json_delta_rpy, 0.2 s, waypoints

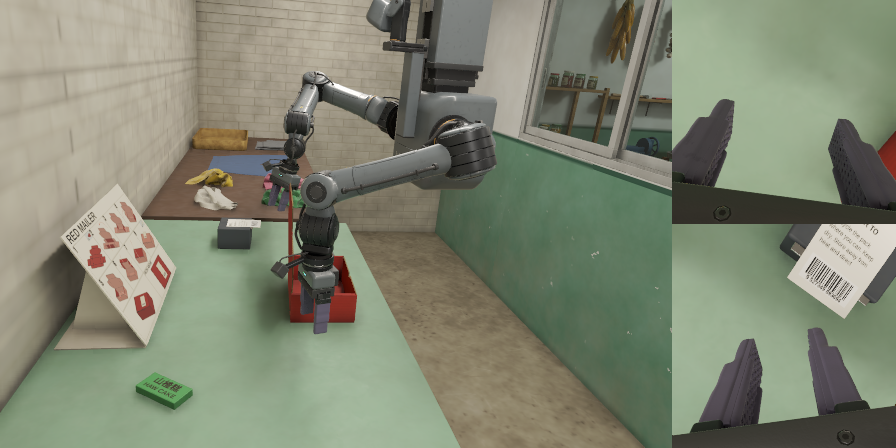R 443 -241 152, 26 -3 -97, 57 -80 18, 37. L 466 443 108, 0 -1 -100, 13 -99 1, 73. Base. Camera 697 1338 643, -27 -91 -32, -96 26 7

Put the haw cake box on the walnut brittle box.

{"right": {"position": {"x": 0.2, "y": -0.1, "z": 0.1}}, "left": {"position": {"x": 32.9, "y": 26.4, "z": -9.4}, "rotation": {"roll": 0.4, "pitch": -0.4, "yaw": -18.1}, "grip": 0.80}, "base": {"forward": -0.2, "left": 0.1, "turn_left": 0.0}}
